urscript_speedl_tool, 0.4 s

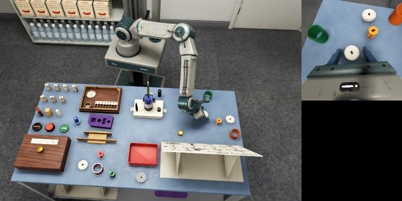R 309 1214 683, 59 79 17, 27 0 -96, 70. Base. Camera 1234, 0 84 54, 100 0 0

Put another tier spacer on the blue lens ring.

speedl(in_tool([-0.001, 0.000, 0.001, 0.00, 0.00, 0.00]), a=5)
rq_move(186)
set_base([0.000, 0.000, 0.000])
